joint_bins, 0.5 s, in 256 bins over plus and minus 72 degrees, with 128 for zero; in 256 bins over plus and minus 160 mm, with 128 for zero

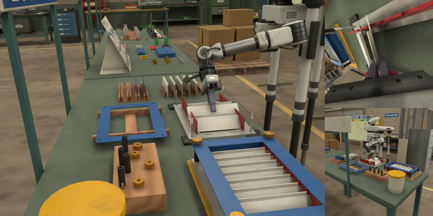R joints -86 105 101 98 112 85 -15, 653 451 63, 0 58 -82, 0 -82 -58, 6. Torso joints 688. Base. Camera 960 1506 488, -10 -93 -36, -99 12 -3

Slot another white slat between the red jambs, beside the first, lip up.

128 125 132 123 131 123 131 0 128 128 128 128
